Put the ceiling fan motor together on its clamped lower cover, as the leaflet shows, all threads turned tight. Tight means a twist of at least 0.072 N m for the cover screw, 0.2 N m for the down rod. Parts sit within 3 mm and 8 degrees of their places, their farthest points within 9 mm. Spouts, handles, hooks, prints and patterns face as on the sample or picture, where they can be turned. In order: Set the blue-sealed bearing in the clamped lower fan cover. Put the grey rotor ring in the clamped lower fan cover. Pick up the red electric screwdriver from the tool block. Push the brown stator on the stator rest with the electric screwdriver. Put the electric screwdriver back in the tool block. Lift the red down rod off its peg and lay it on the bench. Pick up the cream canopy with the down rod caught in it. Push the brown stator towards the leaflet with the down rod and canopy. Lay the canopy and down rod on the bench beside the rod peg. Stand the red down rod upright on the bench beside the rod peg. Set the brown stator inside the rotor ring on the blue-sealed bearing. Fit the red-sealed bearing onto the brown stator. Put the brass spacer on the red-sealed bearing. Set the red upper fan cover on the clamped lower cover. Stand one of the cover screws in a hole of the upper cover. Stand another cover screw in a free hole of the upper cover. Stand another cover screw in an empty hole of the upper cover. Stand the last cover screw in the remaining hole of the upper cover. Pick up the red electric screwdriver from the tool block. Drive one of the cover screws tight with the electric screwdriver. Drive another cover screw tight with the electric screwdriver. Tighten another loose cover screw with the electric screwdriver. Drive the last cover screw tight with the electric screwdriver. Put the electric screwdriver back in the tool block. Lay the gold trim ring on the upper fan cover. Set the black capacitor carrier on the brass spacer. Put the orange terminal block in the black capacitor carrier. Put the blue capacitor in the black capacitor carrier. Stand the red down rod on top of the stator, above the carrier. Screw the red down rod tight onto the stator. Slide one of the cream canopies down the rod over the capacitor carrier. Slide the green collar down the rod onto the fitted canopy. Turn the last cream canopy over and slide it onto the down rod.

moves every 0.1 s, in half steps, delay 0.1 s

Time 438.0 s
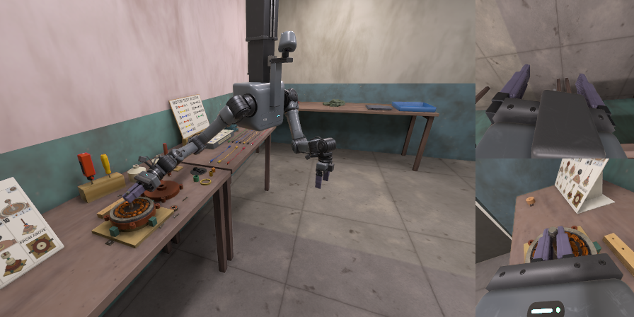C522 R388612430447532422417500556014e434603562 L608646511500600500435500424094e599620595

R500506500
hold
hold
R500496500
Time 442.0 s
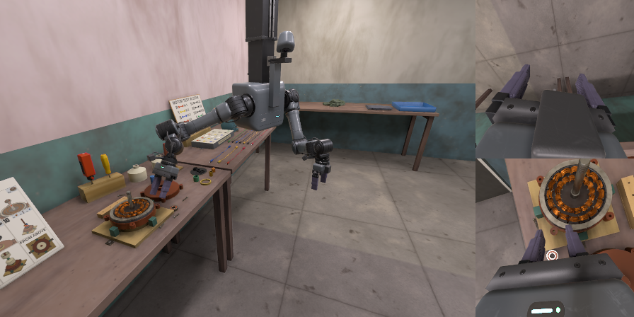C522 R413619446470581450412497547042e415580549 L602646506500600500430500429094e598620591

R541500471500494500500 B499499482
R544498466500492500500 B499499480
R549500465500492500500 B499499480
R549502465500492500500 B499499479
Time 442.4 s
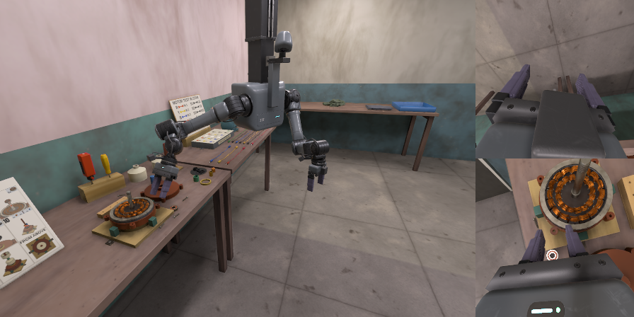C522 R413619446470582450412497547042e411578547 L595646503500600500426500433094e596620588

R551500464500490500500 B499500478
R552498462500490500500 B498500478
R554500463500490500500 B498499477
R554500461500492500500 B499499476
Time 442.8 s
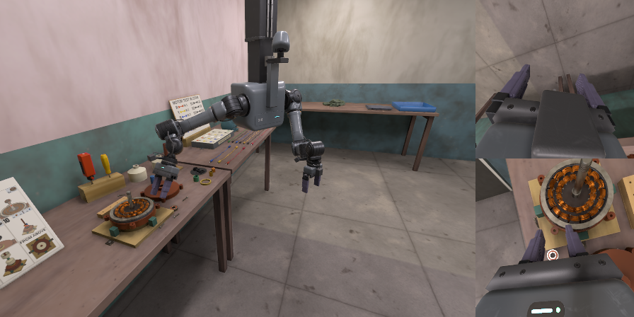C522 R413619446470581450412496547042e407576547 L588646499500600500421500438094e595620584

R554500461500490500500 B499499476
R557500459500490500500 B499499477
R556500461500490500500 B499499477
R554500461498490499500 B499499476
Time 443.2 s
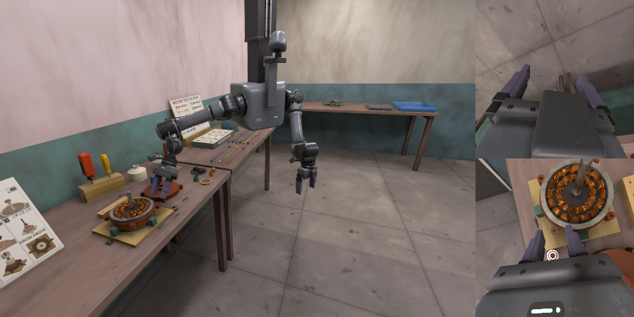C522 R413619445470581450412496547042e403572545 L580646495500600500417500444094e593620579

R554500461499490497500 B498499476
R554500463501492498500 B498499477
R551498464500492500500 B499499478
R551500464500490500500 B499499478
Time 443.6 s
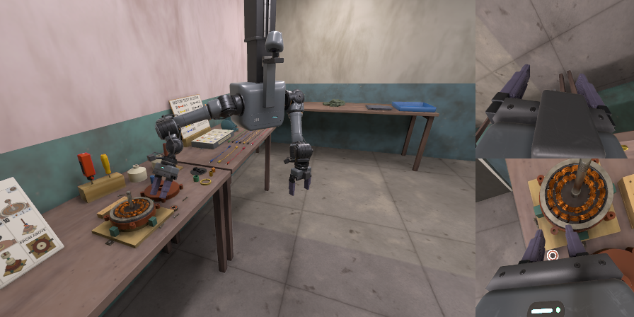C522 R413619446470581450412497547042e399567545 L571646493500600500413500450094e590620575

R549500465500490500500 B499499479
R546500468500492500500 B499500481
R543500472500492500500 B499500482
R541500471500494500500 B499499482
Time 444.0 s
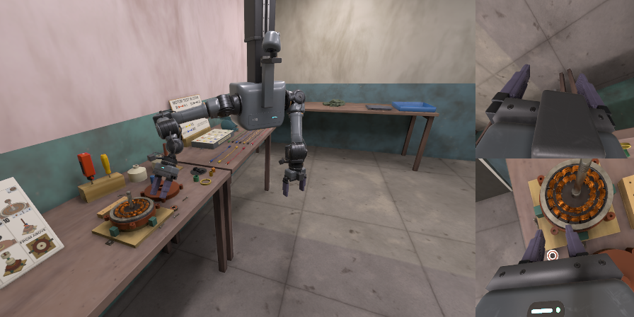C522 R413619446470581450412497547042e397561544 L564646491500600500410500456094e588620572

R538500474500494500500 B499499484
R533498475500494500500 B499499485
R530500478500494500500 B500500487
R527502481500494500500 B500500488
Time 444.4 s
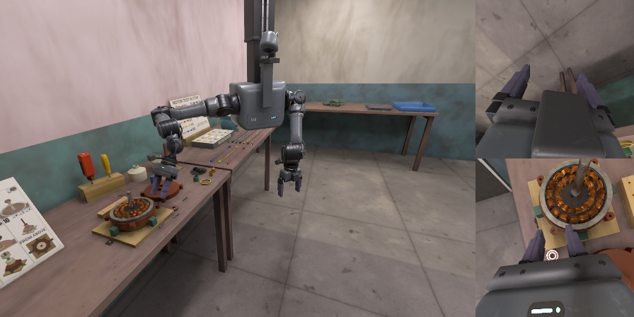C522 R412619446470581450412496547042e395555543 L558646489500600500408500460094e586620569

R524500483 B500500490
R517500486500498500500 B500500492
R512500489501498498500 B500500494
R511500493501498498500 B500500495
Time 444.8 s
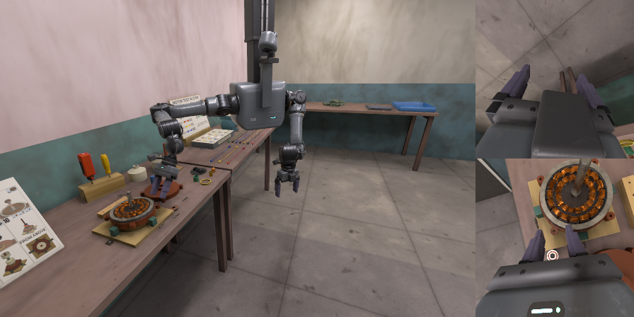C522 R413619445470581450412497547042e395551542 L556646488500600500407500462094e586620568

R507500498500498500500
R503500499
hold
R500500500
hold
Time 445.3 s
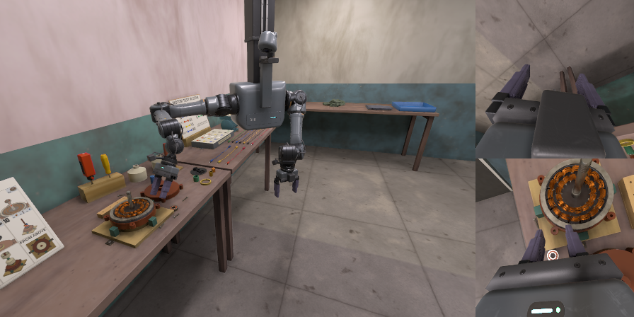C522 R413619445470581450412497547042e395551542 L555646488500600500407500463094e585620568

hold
R503504503508498496500
R510508507515498492500
R519514514522498490500
R523520520527496488500
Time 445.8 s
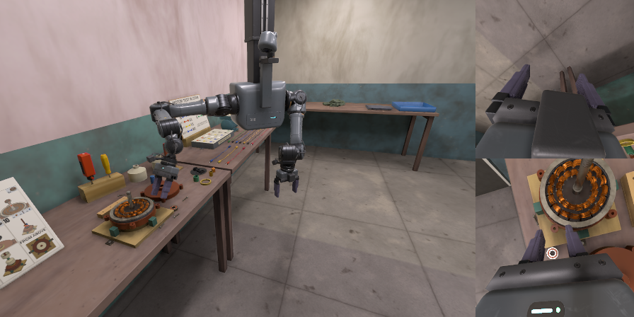C522 R414620447474586456411497546042e397548539 L555646488500600500407500463094e585620568

R524522522530496484500
R526522523530496484500e521460467
R525522521528496484500e522460465
R521522519528496484500e527460460
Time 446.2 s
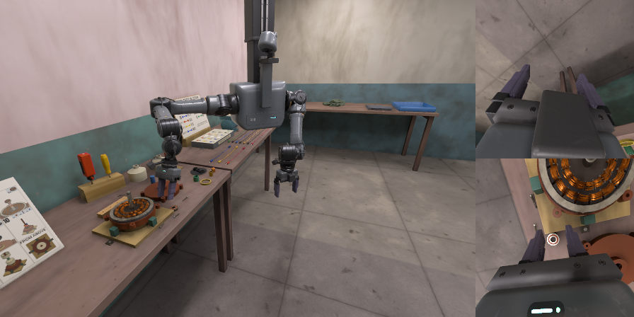C522 R420625452485596476409497542042e401540532 L555646488500600500407500463094e585621568

R519528519530494484500e533460456
R514528515528494484500e538464453
R510526509521496488500e530476465
R503522503511498493500e520490477
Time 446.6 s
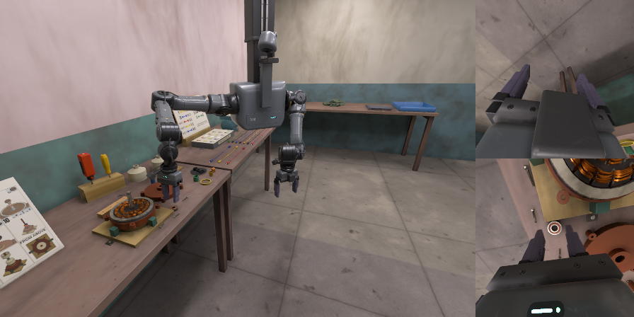C522 R423631455498600496408499538042e408533523 L555646488500600500407500463094e585621568

R501514503e510496488
R499506502503500499500
R500502500
hold
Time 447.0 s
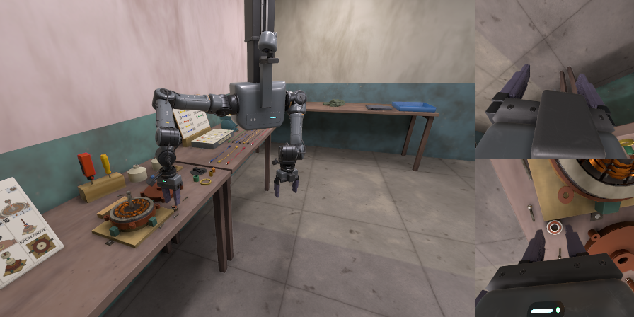C522 R424633456500600500407500538042e409532521 L555646488500600500407500463094e585621568

hold
hold
R500508500
R500516500
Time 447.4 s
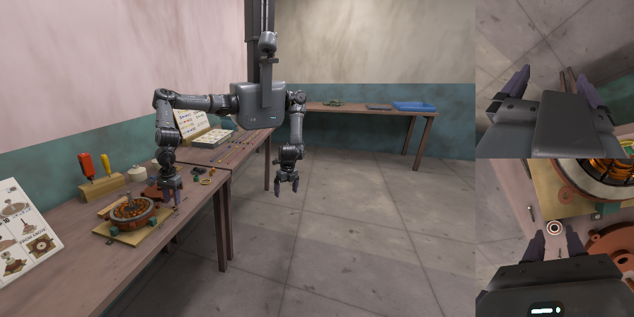C522 R424634455500600500407500538042e409532521 L555646488500600500407500463094e585621568

R500524500
R500528500
R500526500
R500518500
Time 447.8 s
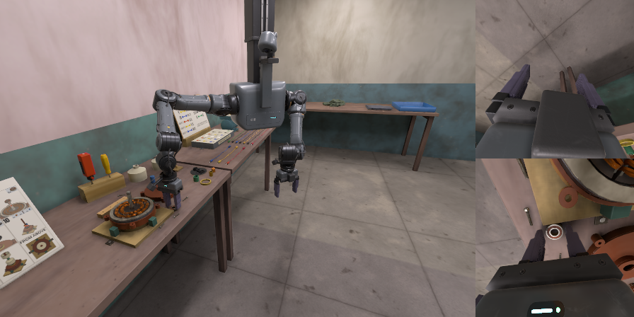C522 R424640455500600500407500538042e411534519 L555646488500600500407500463094e585621568

R500510500e503494499
Re505488497
hold
hold
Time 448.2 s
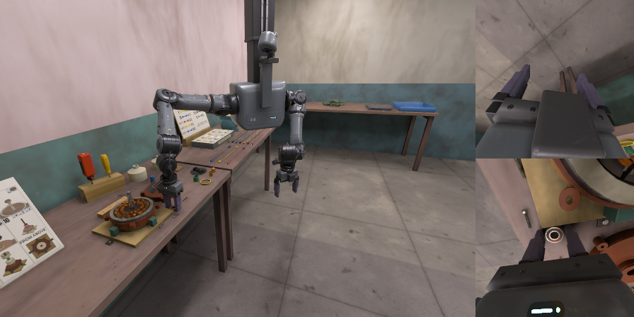C522 R424641455500600500407500538042e412532518 L555646488500600500407500463094e585620568

hold
R500500500500500500460
R500500500500500500460
R500500500500500500460
hold
R500500500500500500490
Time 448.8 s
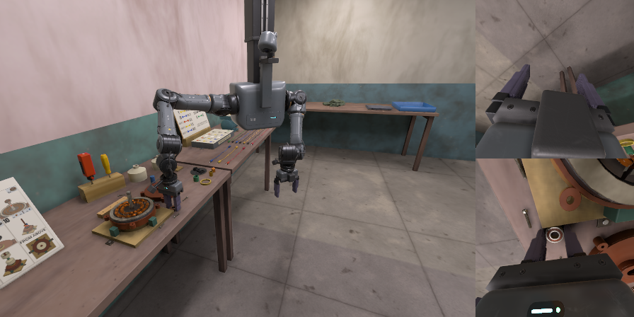C522 R424641455500600500407500538033e411532518 L555646488500600500407500463094e585620568

R500500500500500500490
R500500500500500500490
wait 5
R500484500
R498466499500504500500
R488442492500516500500
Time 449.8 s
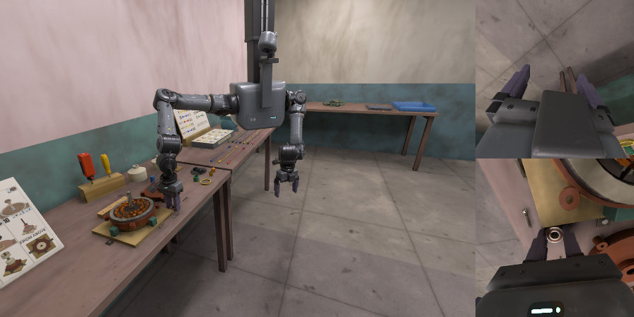C522 R424639455500600500408500538033e411531519 L555646488500600500407500463094e585620568

R474426483500528500500
R459422472500534500500
R448430467500536500500
R443434463502536501500
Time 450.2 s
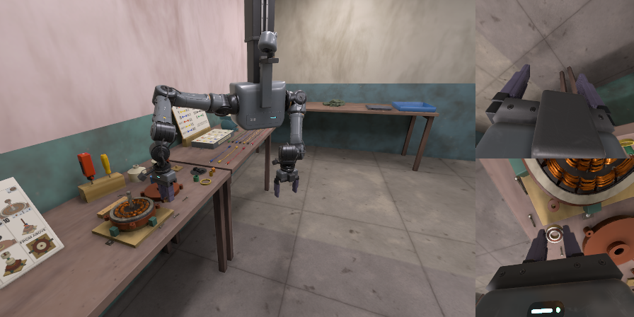C522 R417623451500600500418501557033e411527520 L555646488500600500407500463094e585621568

R443436463502534501500
R443434463499534502500e539470470
R442434465499536502500e548468467
R443434463500536500500e560478458
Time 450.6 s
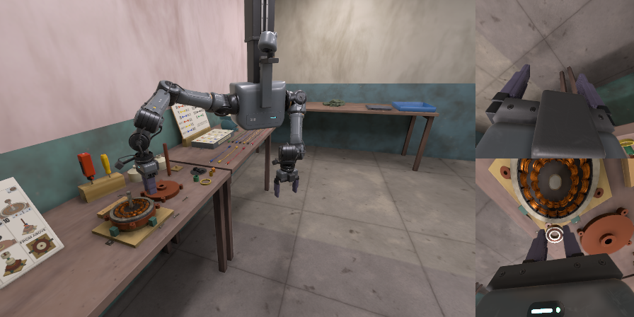C522 R404609443500600500436500577033e420520514 L555646488500600500407500463094e585620568

R444440463500534500500e561498452
R450464465499534502500e553522452
R460492473500532500500e537536462
R477508486500522500500e517526480
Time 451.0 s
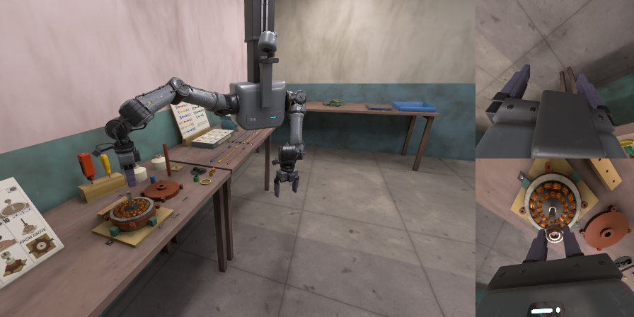C522 R392598435500600500459500591033e432524504 L555646488500600499407500463094e585620568

R492512498500510500500e501510496
R498510499e494498505
R500506500500502500500e496494505
Re496490505
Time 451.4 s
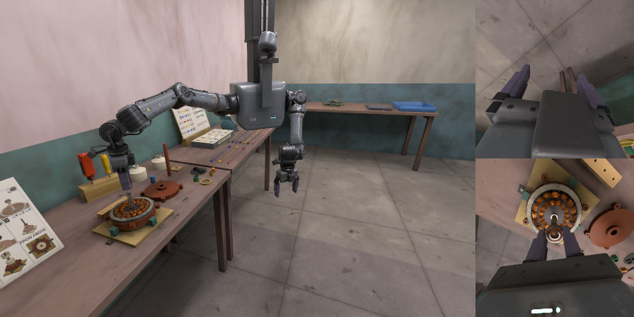C522 R391600434500600500466500594033e431525504 L555646488500600500407500463094e585621568

hold
hold
hold
hold
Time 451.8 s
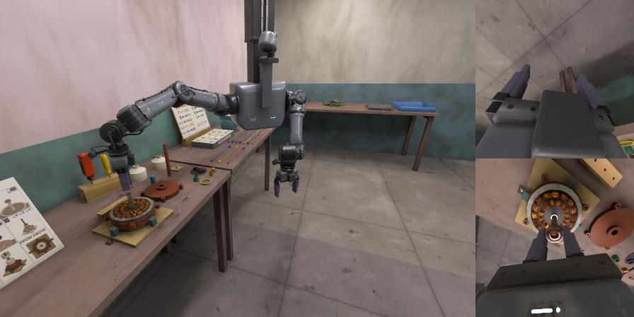C522 R391601434500600500466500594033e431524504 L555646488500600500407500463094e585620568

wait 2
R498502499
R499504497499500502500
R499508497
R500510500
R500516500
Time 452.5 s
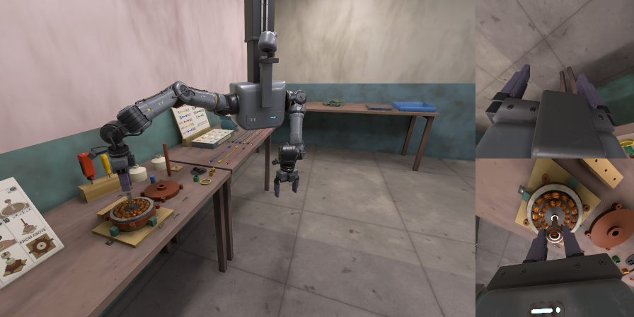C522 R390602434500600500466500594033e431524504 L555646488500600500407500463094e585620568

R500520500
R500518500
R498512499
R500508500
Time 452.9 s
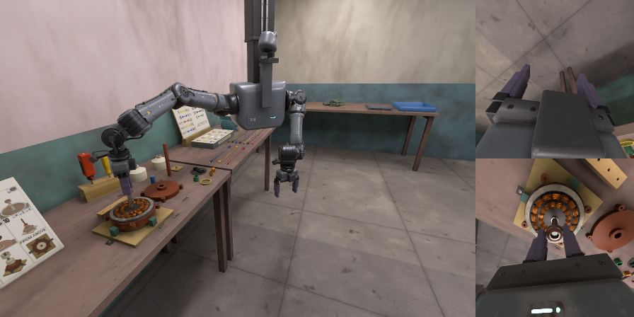C522 R390606434499600500466500594033e430526504 L555646488500600500407500463094e585620568

hold
hold
hold
R500510500
